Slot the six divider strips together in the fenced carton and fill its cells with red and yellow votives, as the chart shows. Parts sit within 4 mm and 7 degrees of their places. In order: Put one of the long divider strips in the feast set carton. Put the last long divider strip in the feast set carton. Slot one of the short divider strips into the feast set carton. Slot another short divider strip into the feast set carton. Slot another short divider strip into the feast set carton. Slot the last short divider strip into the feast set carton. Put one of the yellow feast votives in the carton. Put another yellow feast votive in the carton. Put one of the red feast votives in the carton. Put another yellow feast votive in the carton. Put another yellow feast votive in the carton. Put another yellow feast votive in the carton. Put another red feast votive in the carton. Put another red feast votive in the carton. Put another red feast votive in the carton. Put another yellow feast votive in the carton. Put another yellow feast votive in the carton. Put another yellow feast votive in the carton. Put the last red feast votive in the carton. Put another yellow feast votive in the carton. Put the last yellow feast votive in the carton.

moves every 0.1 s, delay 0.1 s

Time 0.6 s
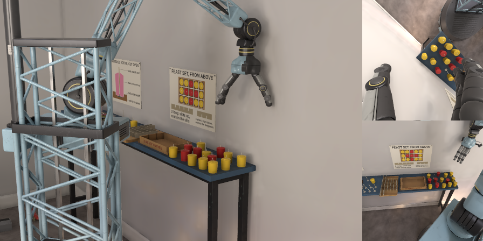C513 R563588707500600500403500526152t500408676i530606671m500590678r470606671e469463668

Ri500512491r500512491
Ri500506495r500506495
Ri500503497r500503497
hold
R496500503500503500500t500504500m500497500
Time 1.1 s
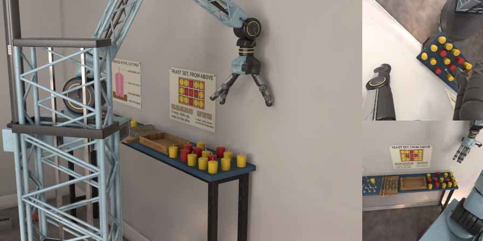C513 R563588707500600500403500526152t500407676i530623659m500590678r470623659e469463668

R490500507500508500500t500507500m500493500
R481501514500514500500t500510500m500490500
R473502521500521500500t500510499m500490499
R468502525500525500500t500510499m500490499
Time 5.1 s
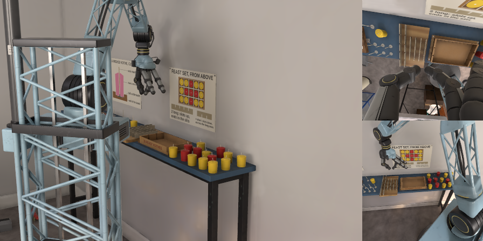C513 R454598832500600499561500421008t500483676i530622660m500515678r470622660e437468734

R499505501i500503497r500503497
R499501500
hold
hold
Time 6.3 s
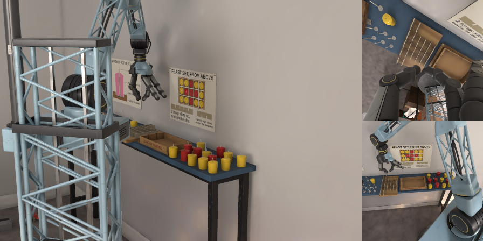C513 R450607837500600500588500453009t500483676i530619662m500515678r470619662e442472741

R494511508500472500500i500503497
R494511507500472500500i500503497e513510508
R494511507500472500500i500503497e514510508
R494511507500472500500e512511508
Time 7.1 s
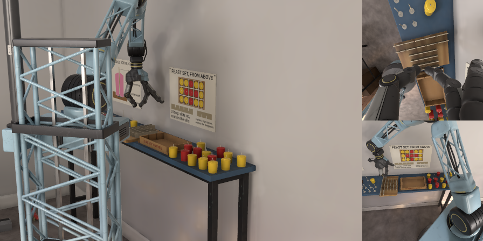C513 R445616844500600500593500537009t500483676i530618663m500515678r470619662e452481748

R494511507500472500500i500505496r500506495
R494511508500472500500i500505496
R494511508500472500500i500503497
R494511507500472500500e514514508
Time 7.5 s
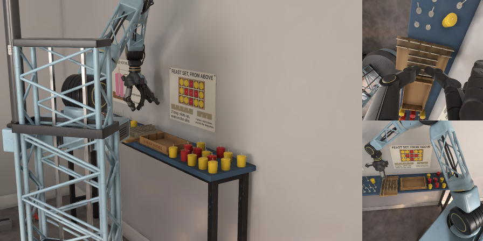C513 R442622848500600500565500576009t500483676i530623659m500515678r470623659e457488754

R494511507500472500500
R494511507500472501500
R493511508500472501500
R494511508500473500500
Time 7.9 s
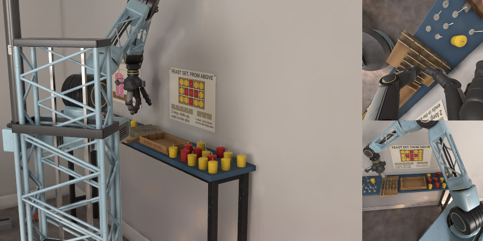C513 R439626851500600500527500596009t500483676i530624657m500515678r470624657e462495757

R495512507500472500500
R493511508500472500500e511517508
R494511507500472500500
R494511508500472500500
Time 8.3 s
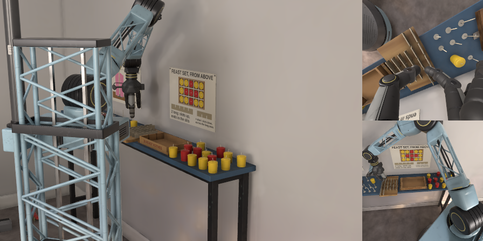C513 R437631855500600500484500599009t500483676i530625657m500515678r470624657e467502761

R494513508500473500500
R495516507500475500500
R496518504500482500500
R497518502500490500500
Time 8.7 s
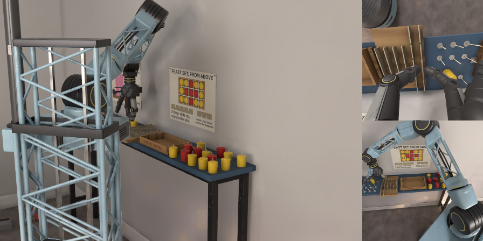C513 R435636858500600500451500587009t500483676i530625657m500515678r470624657e469508765

R499511501e504508504
hold
hold
hold
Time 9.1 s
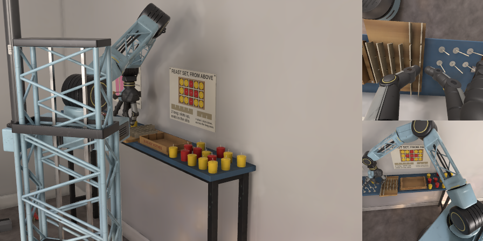C513 R434641858500600500443500582009t500483676i530625657m500515678r470624657e470512767

hold
hold
hold
R503500499
R506501499501501500500
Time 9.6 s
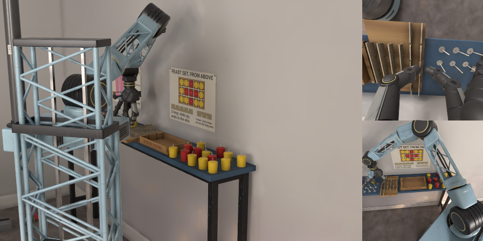C513 R434641858500600500443500582009t500483676i530625657m500515678r470624657e470511767

R505504499
R502506500
R500510501
R500512500t500501500m500499500
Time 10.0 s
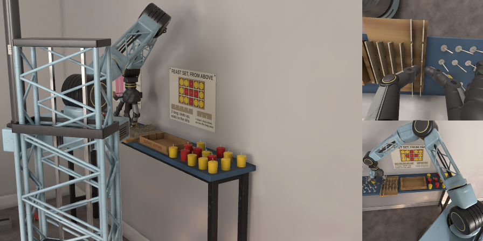C513 R436643858500600501444499583009t500483676i530625657m500515678r470624657e471512767

R500511499t500505500m500496500
R500509500
R500505500t500505500m500495500
R500502500t500505500m500495500
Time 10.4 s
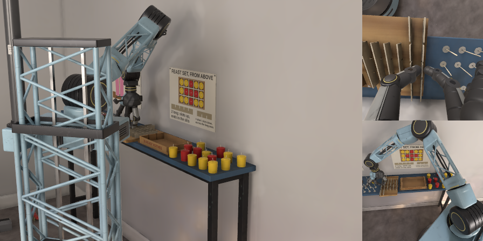C513 R436647858500600500444500583003t500486676i530625657m500512678r470624657e471514768

Rt500499500m500499500
Rt500505497i500498502m500492496r500499501
Rt500511494i500493506m500483491r500495504
Rt500516492m500477487r500491507
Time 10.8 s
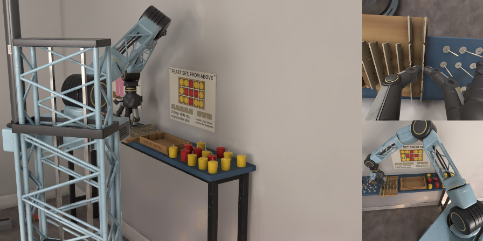C513 R436648858500600501444499583000t500487676i530624657m500510678r470624657e471514768

R500498500i500492506m500478489r500492507
R500490500i500492506r500492506
R501480499500499500500i500492506r500492506
R506473493500495500500i500492505r500492505e508487485
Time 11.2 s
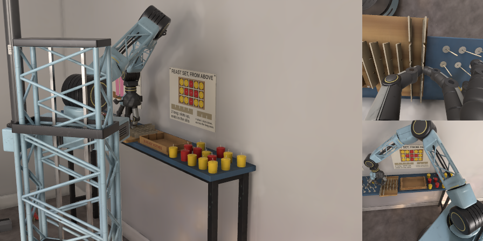C513 R436645858500600501444499583000t500489675i530614666m500509677r470614666e470512767

R511473486500490501500i500492505r500492505
R518481480500485501500i500492505r500492505
R520492476500482502500i500492505r500492504
R521499475500481502500i500492504
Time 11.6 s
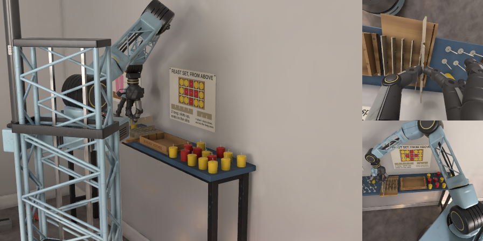C513 R441636851499600501430498572000t500489675i530604672m500509677r470604672e478506757

R522500474500481502500
R521500474501481502500r500495502e527499475
R521500475501481502500i500496501r500495502e527501475
R521501475500481502500e525502476
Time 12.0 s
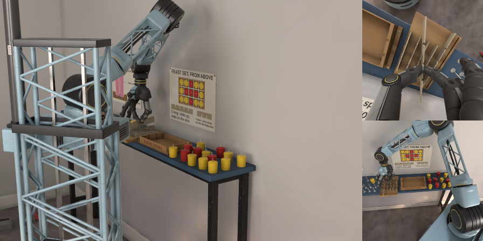C513 R449635842496600502414496552000t500489675i530597675m500509677r470599674e486505749

R520501475500481501500e523502476
R521501475500482501500
R521500475500482502500
R521500475500481502500
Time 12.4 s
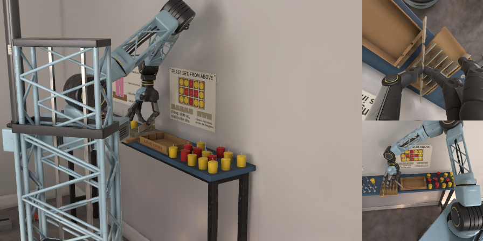C513 R458636831494600502403493525000t500489675i530594676m500509677r470595676e497506738

R521500475500481502500
R521500475501481502500e522507472
R521501475501481502500e521508472
R521501475500481501500e519508473
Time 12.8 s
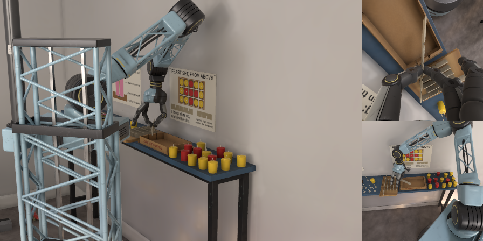C513 R467635820491600501401491496000t500489675i530594676m500509677r470595676e506507726

R520500475500482501500e518509473
R520500475500482502500
R521501475500481502500
R520502476500482502500
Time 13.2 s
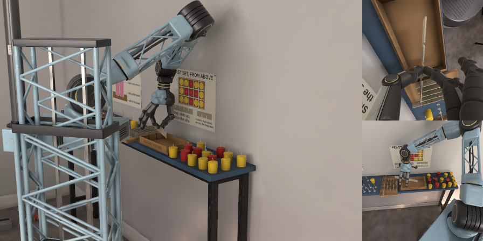C513 R476635809489599500406489468000t500489675i530594676m500509677r470595676e514511713

R518502478501483501500
R514504483501487501500
R509506489500492501500
R504504495499496500500
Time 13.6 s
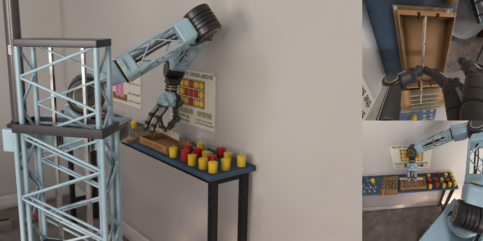C513 R485637799487599498418488444000t500489675i530594676m500509677r470595676e520515702

hold
hold
hold
hold
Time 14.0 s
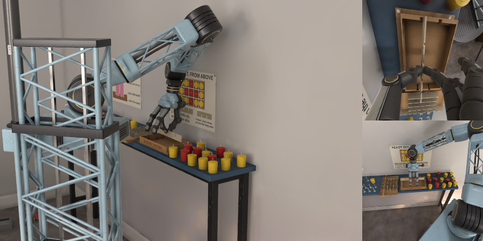C513 R485637798487599497419488443000t500489675i530594676m500509677r470595676e520515702

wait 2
R500501500
R500504500501501501500
R501506499
R501506498501501501500
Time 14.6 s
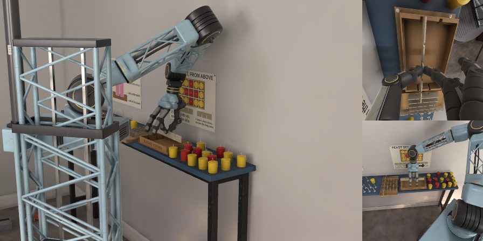C513 R485639798486599498418488443000t500489675i530594676m500509677r470595676e521516702

R500505499
R500505500
R500505500e502505501
R500505500e502504501
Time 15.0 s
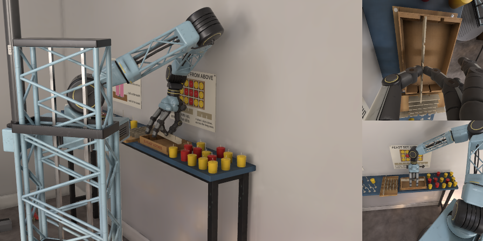C513 R486641798486599499418487444000t500489675i530594676m500509677r470595676e522517702

R501504499500501499500e501502502
R501503499499500499500
R501504499498500499500
R501505500498500499500
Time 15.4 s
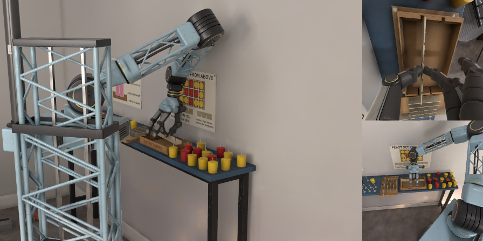C513 R486643798487599498418487444000t500489675i530594676m500509677r470595676e522518703

R500506500498500498500
R500507500
R500507500498500500500
R500500500500500500500
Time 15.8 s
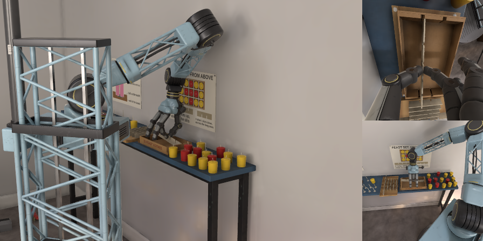C513 R486644798488599496418488444000t500489674i530594676m500509677r470595676e522518705

R500499499
hold
hold
hold
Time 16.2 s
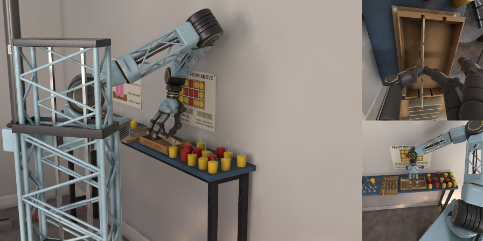C513 R486644798488599496418488444000t500489674i530594676m500509677r470595676e521518705

hold
R500495499
R500489498
R500486499
R500487500
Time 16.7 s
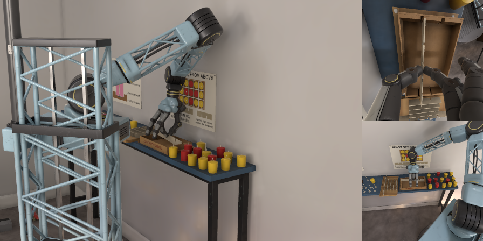C513 R486642798488599496418488444000t500489675i530594676m500509677r470595676e521517704

R500492500
R500497500
hold
hold
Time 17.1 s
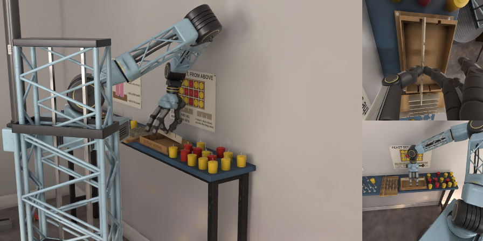C513 R486638798488599496418488444000t500489675i530594676m500509677r470595676e520514703

hold
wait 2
R500501500
R500503500499500500500
R500505499
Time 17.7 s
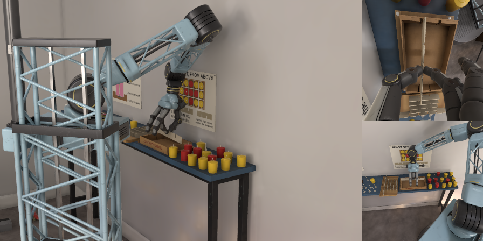C513 R486639798488599496418488444000t500489675i530594676m500509677r470595676e520515703

R500506499499500500500
R501506499
R501506499
R502506497t500513494m500477488
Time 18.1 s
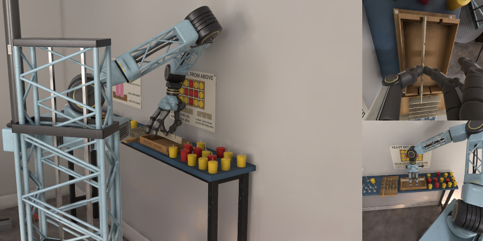C513 R486641798488599495418487444000t500489675i530594676m500509677r470595676e520516705

R502505497499500500500
R500500500500500500500
R500498499500500500500
hold
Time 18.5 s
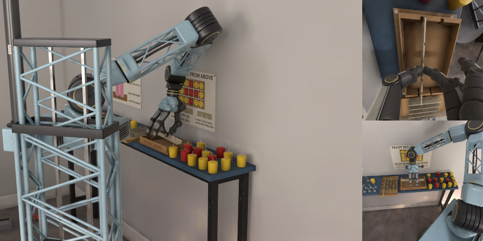C513 R486642798488599495418487444000t500489675i530594676m500509677r470595676e520516706

hold
hold
hold
R501500499
R501497498
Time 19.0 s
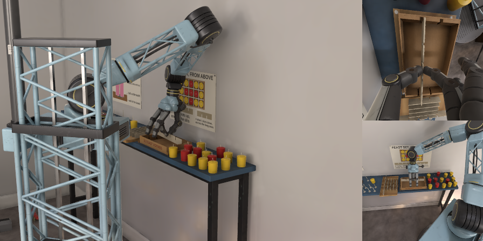C513 R486641798488599495418487444000t500489675i530594676m500509677r470595676e520516705

R501493498
R501492499
R501493500
R500496500
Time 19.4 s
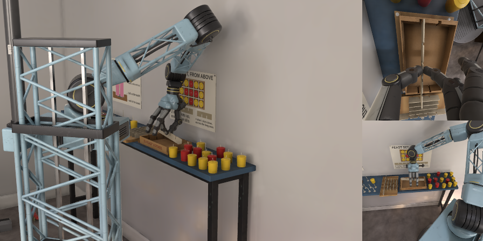C513 R486638798488599495418487444000t500489675i530594676m500509677r470595676e520514704

hold
hold
hold
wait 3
R500499500497501498500
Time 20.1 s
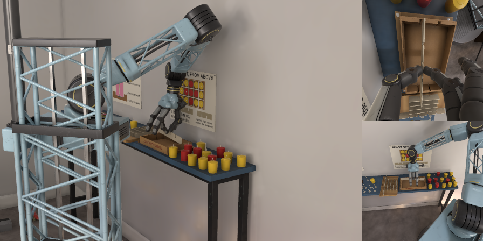C513 R486638798488599495418487444000t500489675i530594676m500509677r470595676e520514704

R499499502493501496500
R498501503493500496500
R499503502
R500504500499500499500
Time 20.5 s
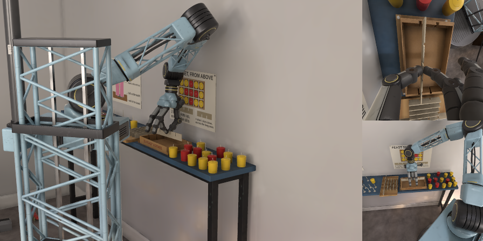C513 R485638798492599487417486446000t500489675i530594676m500509677r470595676e517513710

R500505499
R499506500
R500505499
R500500500
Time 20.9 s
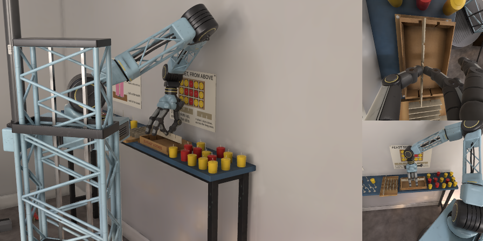C513 R485640798492599487417486446000t500489675i530594676m500509677r470595676e517514712

hold
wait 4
R500500500
R500496500
R500492500
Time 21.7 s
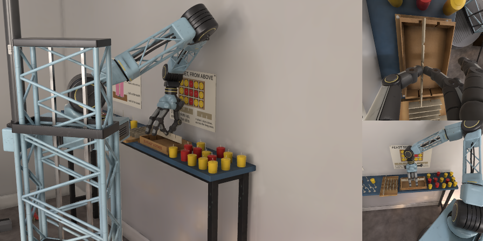C513 R485640798492599487417486446000t500489675i530594676m500509677r470595676e517513711

R500491500
R500492500
R500495500
hold
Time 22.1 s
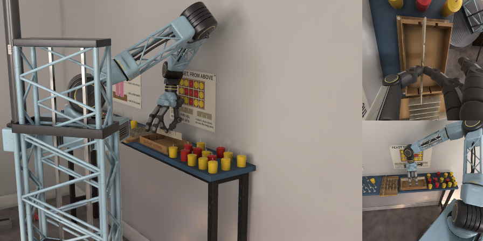C513 R485637798492599487417486446000t500489675i530594676m500509677r470595676e516512711

hold
hold
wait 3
R502500500502500501500
R504500500505500503500
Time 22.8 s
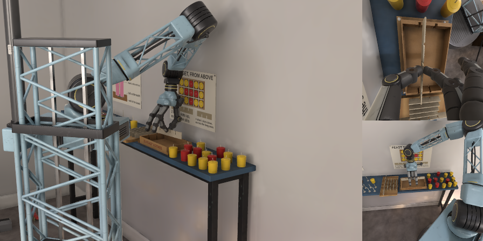C513 R485636798492599487417486446000t500489675i530594676m500509677r470595676e516511711

R505501499507499504500
R503503499505499503500
R501504500
R500505501
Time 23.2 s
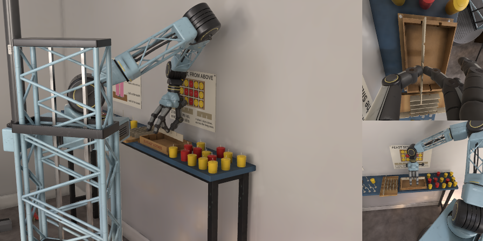C513 R487637798488599494418487444000t500489675i530594676m500509677r470595676e519513705

R500506500
R500506499
R500504499
R501503499
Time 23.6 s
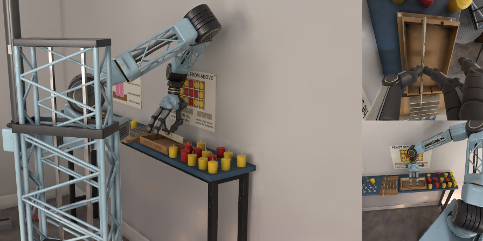C513 R487640798488599494418487444000t500489675i530594676m500509677r470595676e519514705

R501503499499500499500
R500504500
R499504501499500499500
R500505501498500499500
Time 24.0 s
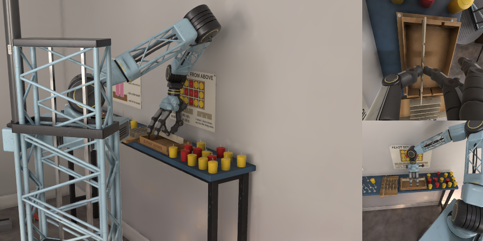C513 R487641798489599493418487445000t500489675i530594676m500509677r470595676e519515706

R500506501
R500506501499500500500e502507505
R500505500499500500500e503507503
R500505500498500500500
